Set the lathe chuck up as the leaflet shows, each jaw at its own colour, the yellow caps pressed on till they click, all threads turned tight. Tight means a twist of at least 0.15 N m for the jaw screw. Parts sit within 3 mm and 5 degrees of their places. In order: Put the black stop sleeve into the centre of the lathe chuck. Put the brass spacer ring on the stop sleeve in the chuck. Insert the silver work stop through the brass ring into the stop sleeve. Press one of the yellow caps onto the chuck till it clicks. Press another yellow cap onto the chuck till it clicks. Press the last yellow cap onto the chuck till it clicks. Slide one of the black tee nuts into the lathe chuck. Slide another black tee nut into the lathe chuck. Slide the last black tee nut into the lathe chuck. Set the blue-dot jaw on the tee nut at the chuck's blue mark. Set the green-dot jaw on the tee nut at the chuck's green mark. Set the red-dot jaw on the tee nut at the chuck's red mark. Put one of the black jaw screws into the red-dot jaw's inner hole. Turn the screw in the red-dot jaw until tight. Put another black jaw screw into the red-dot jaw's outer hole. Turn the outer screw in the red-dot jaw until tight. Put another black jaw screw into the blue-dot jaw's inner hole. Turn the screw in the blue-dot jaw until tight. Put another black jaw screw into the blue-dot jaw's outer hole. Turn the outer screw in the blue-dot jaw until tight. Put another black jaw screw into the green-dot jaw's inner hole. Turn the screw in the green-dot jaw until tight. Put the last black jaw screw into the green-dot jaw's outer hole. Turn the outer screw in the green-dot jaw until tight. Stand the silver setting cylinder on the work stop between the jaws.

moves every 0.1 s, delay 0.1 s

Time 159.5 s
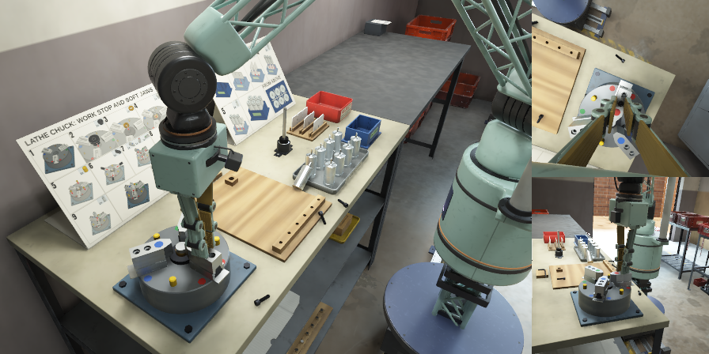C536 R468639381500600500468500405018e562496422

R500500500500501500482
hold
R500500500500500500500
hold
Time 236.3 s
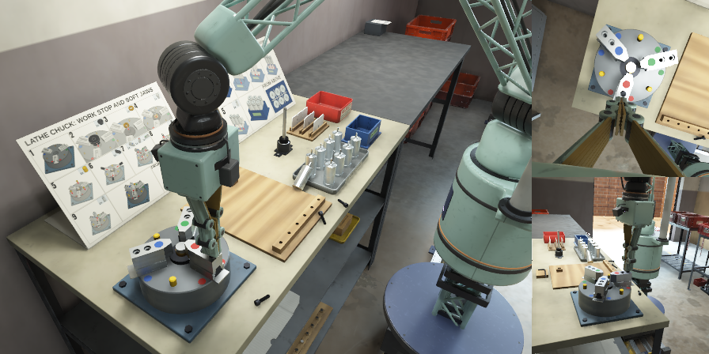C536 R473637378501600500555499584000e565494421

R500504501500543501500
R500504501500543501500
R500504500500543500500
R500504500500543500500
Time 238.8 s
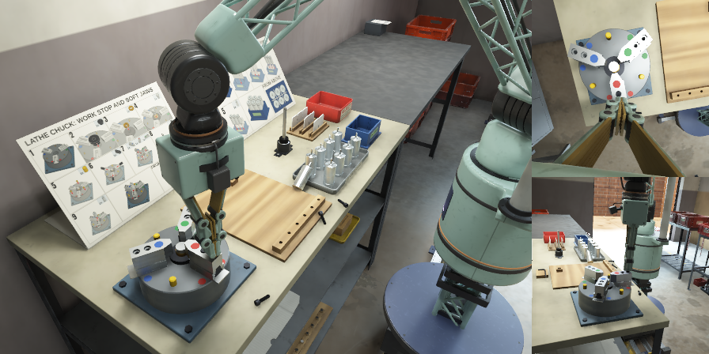C536 R473637378500600500569500572000e565493421

R501500500500458500500
R500500500500458500500
R500500500500458500500
R500500500500459500500
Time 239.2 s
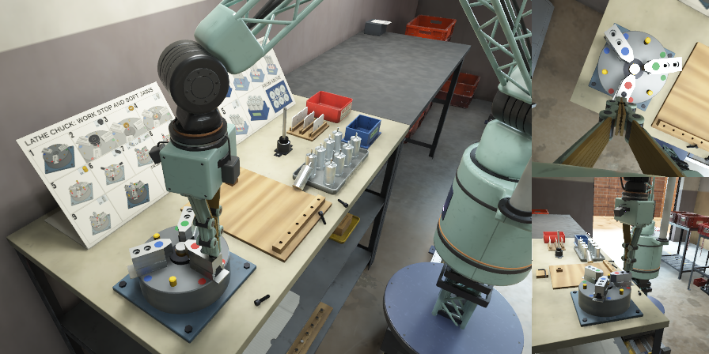C536 R473637378500600500515500599000e565493421

R500500500500459500500
R500500500500458500500
R500500500500458500500
R499500499500458500500
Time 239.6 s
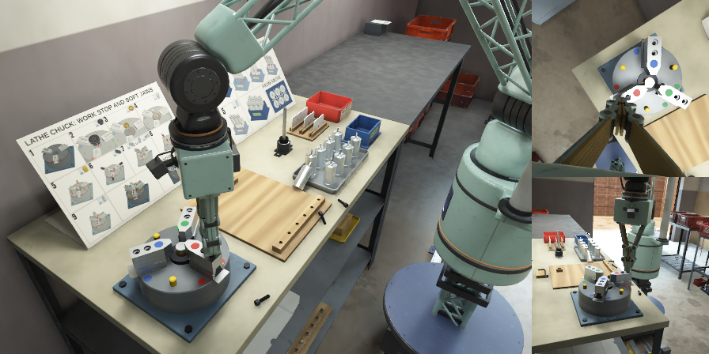C536 R473637378500600500455500589000e565493421

R500500500500458500500
R500500500500458500500
R500500500500458500500
R500500500500458500500
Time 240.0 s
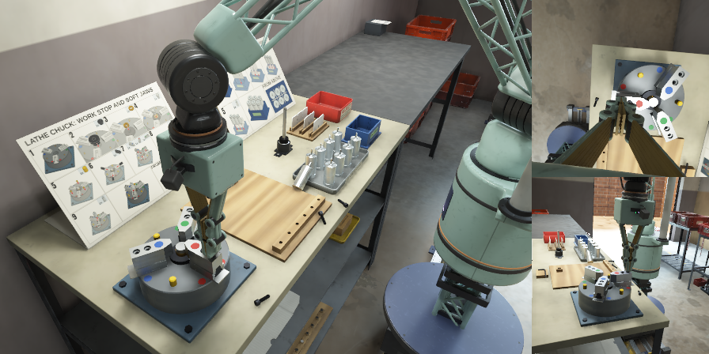C536 R473637378500600500412500547000e565493421

R500500500500458500500
R500500500500459500500
R500501500500459500500
R500500500500458500500
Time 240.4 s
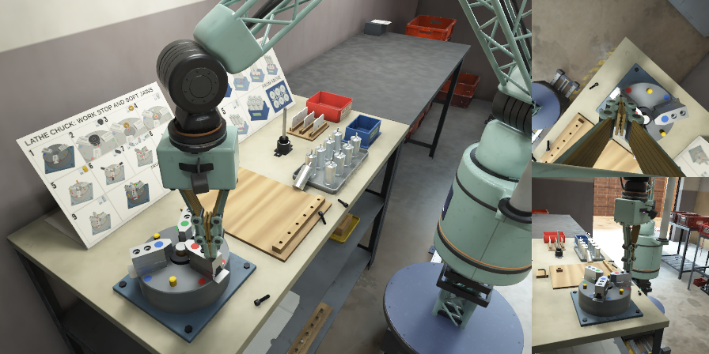C536 R473637378500600500400500495000e565493421

R500500500500458500500
R500500500500458500500
R500500500500458500500
R500500500500458500500
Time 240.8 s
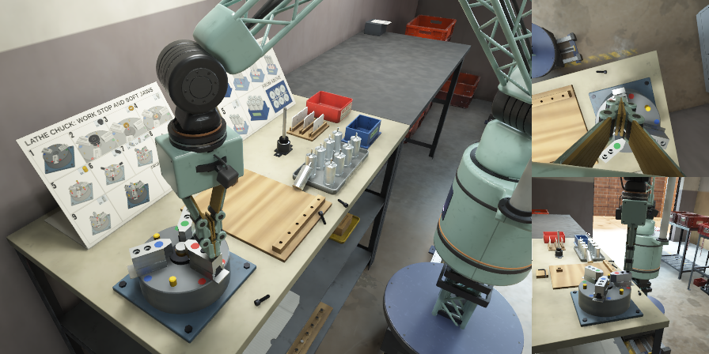C536 R473637378500600500426500433000e565493421

R500500500500459500500
R500500500500459500500
R500501500500463500500
R500503500500478500500
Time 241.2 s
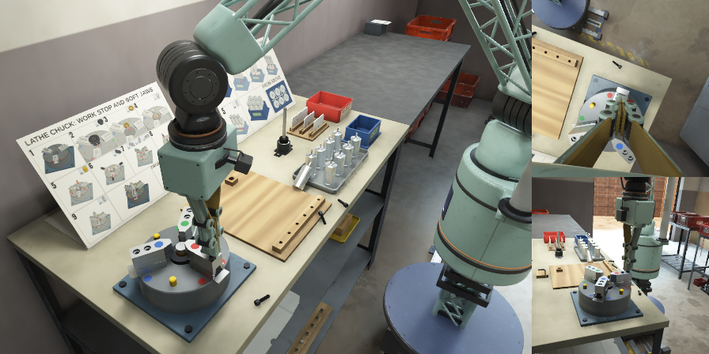C536 R473637378500600500470500404000e565493421

R500505500500498500500
R500504500500520500500
R500504500500536500500
R500504500500543500500
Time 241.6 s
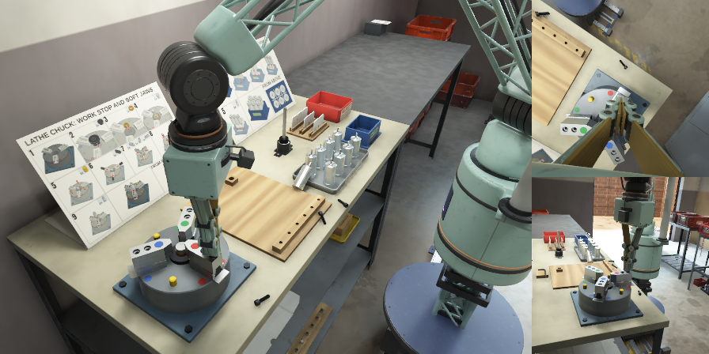C536 R473637378500600500472500404000e565494421

R500504500500544500500
R500504500500543500500
R500504500500543500500
R500504500500543500500
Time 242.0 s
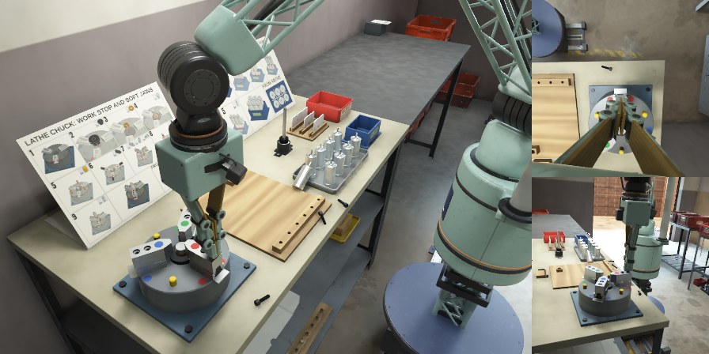C536 R473638378500600500421500438000e565493421

R500504500500543500500
R499504500500543500500
R499504500500543500500
R499504500500543500500
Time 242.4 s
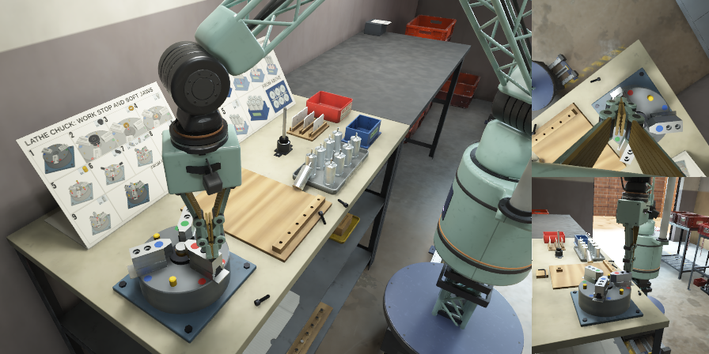C536 R473638378500600500400500494000e565494421

R500504500500544500500
R500504501500543500500
R500504501500543500500
R500504501500543500500
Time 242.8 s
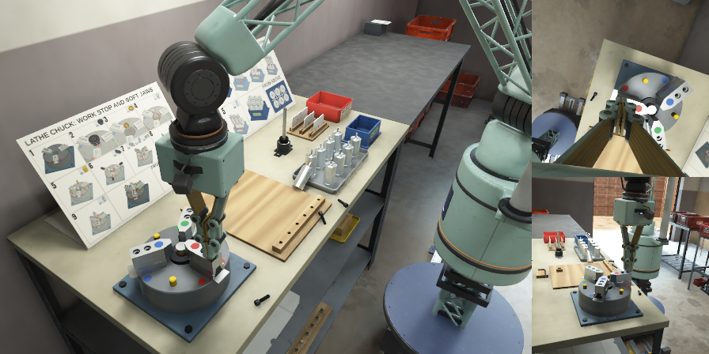C536 R473638378500600500415500553000e565493421

R500504500500543500500
R500504500500543500500
R500504500500543499500
R500504501500543499500
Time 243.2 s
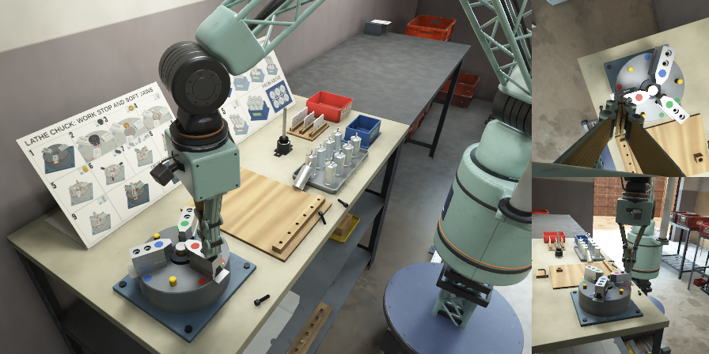C536 R473638378499600500462500592000e565493421

R500504501500543500500
R500504501500543500500
R500504500500543500500
R500504500500543499500
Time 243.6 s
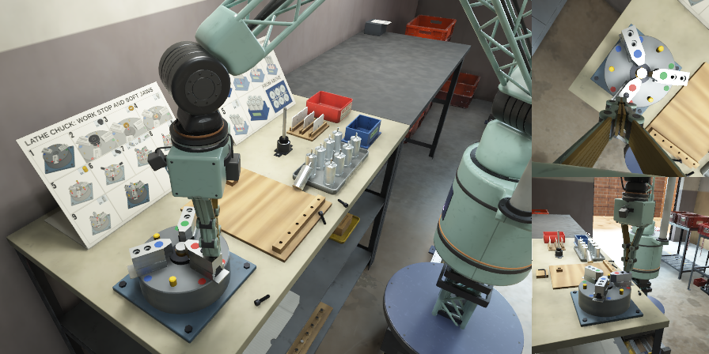C536 R473638378500600500522500598000e565493421

R500504500500544500500
R500504501500543500500
R500504501500543500500
R500504501500543499500
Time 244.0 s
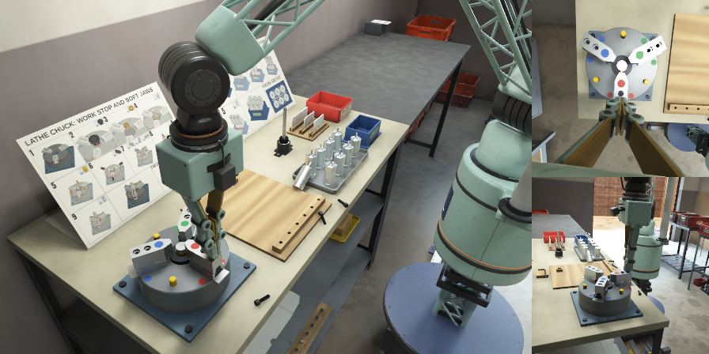C536 R473638378500600500569500572000e565493421

R500504500500544500500
R500504500500543500500
R500504500500543500500
R500504500500543499500
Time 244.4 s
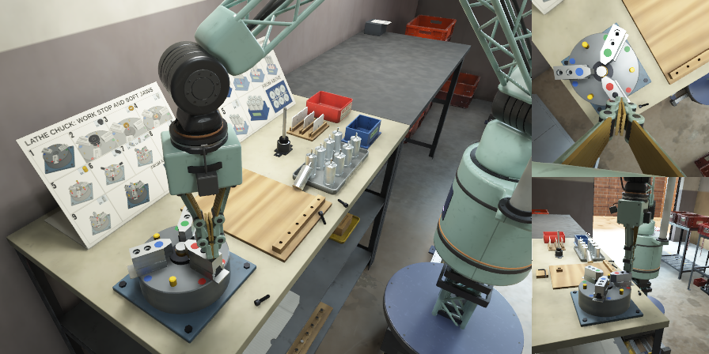C536 R473638378500600500599500512000e565493421

R500504500500543500500
R500504500500543500500
R500504500500536500500
R500504500500520499500
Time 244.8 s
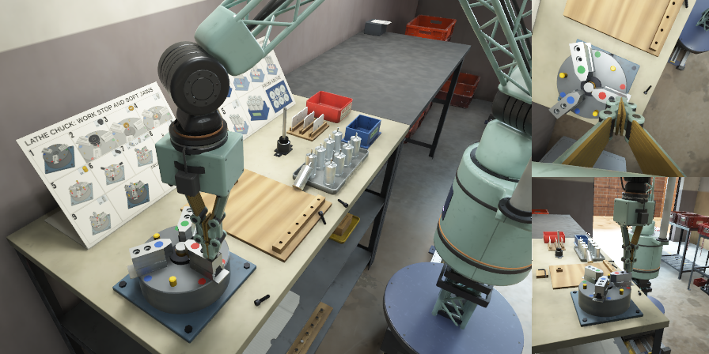C536 R473638378500600500588500453000e565493421

hold
hold
R500502500
R500500500500498500500
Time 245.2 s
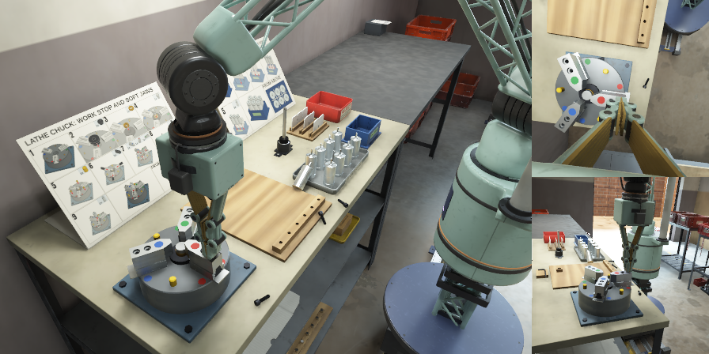C536 R473638378500600500583500444000e565494421

R500499500500484500500
R500499500500468500500
R500500500500459500500
R500500500500458500500
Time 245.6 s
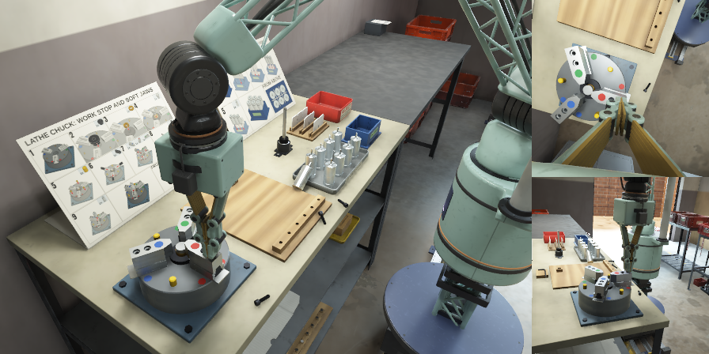C536 R473637378500600500596500472000e565494421

R500500500500458500500
R500500500500458500500
R500500500500458500500
R500500500500459500500
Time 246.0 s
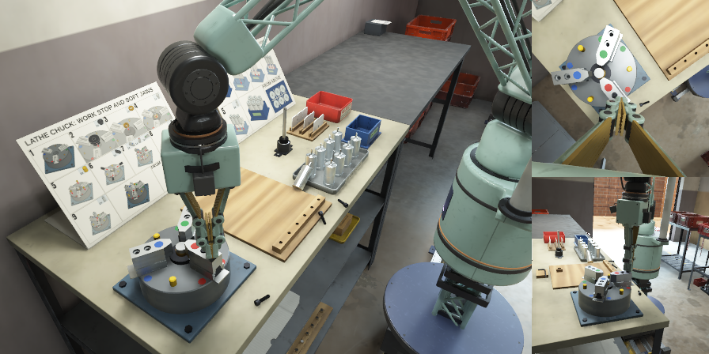C536 R473637378500600500597500526000e565493421

R500500500500458500500
R500500500500458500500
R500500500500458500500
R500500500500459500500
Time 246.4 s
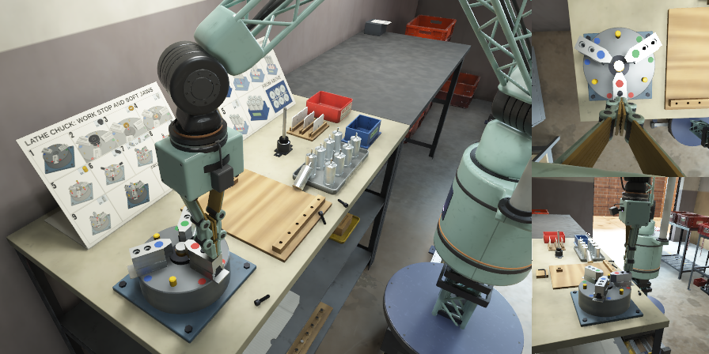C536 R473638378500600500564500577000e565493421

R500500500500458500500
R500500500500458500500
R500500500500458500500
R500500500500458500500
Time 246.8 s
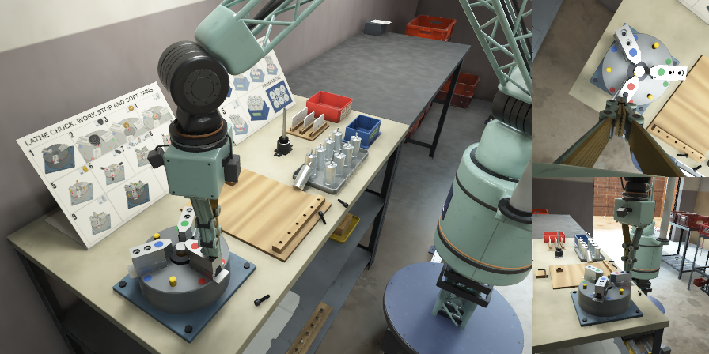C536 R473637378500600500500500600000e565493421

R500500500500458500500
R500500500500458500500
R500500500500459500500
R500500500500459500500
